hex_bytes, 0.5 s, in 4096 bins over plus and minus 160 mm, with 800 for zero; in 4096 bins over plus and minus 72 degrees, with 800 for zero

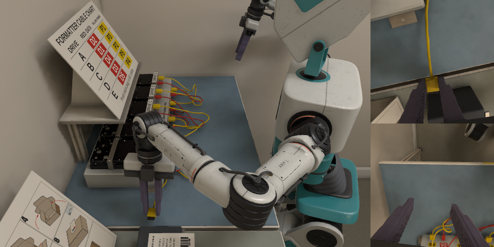R 235 510 1212, -26 97 4, -14 0 -99, 70. L -101 664 492, -2 97 -24, 100 0 -9, 23. Base. Camera 722, -1 60 80, 100 1 0

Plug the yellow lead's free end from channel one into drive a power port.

800800800800800800747B3ABC744D8F37F3BA2FFF800800800
